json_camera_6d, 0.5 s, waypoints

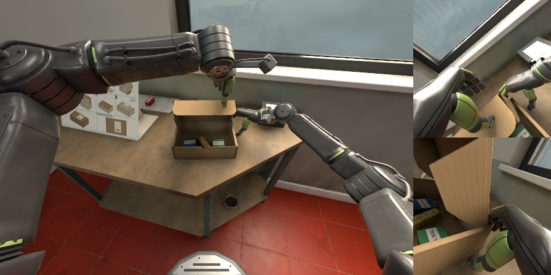R 107 -43 652, -50 60 63, -59 -76 26, 68, tips 15 5 124, 21 88 125, 4 88 125, -12 89 122, -27 90 109. L 66 -137 487, 6 54 84, -23 83 -51, 53, tips 15 -14 124, 21 -81 125, 4 -82 125, -13 -82 122, -27 -83 110. Base. Head 0 44. Camera 461, 0 -72 -69
{"right": {"position": [0.107, -0.043, 0.652], "rotation": [-0.631, 0.245, -0.736, -0.594, -0.763, 0.256], "gripper": 0.068, "thumb": [0.015, 0.005, 0.124], "index": [0.021, 0.088, 0.125], "middle": [0.004, 0.088, 0.125], "ring": [-0.012, 0.089, 0.122], "little": [-0.027, 0.090, 0.109]}, "left": {"position": [0.066, -0.137, 0.487], "rotation": [0.971, 0.164, -0.176, -0.232, 0.826, -0.514], "gripper": 0.053, "thumb": [0.015, -0.014, 0.124], "index": [0.021, -0.081, 0.125], "middle": [0.004, -0.082, 0.125], "ring": [-0.013, -0.082, 0.122], "little": [-0.027, -0.083, 0.110]}, "base": [0.000, 0.000, 0.000], "head": [0.000, 0.760]}

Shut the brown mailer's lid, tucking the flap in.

{"right": {"position": [0.107, -0.038, 0.647], "rotation": [-0.631, 0.244, -0.737, -0.594, -0.762, 0.256], "gripper": 0.068, "thumb": [0.015, 0.005, 0.124], "index": [0.021, 0.089, 0.125], "middle": [0.004, 0.088, 0.125], "ring": [-0.012, 0.089, 0.122], "little": [-0.027, 0.090, 0.109]}, "left": {"position": [0.066, -0.085, 0.487], "rotation": [0.971, 0.161, -0.178, -0.235, 0.794, -0.561], "gripper": 0.042, "thumb": [0.015, -0.017, 0.125], "index": [0.021, -0.076, 0.126], "middle": [0.004, -0.076, 0.125], "ring": [-0.013, -0.077, 0.122], "little": [-0.027, -0.079, 0.110]}, "base": [0.000, 0.000, 0.000], "head": [0.000, 0.760]}
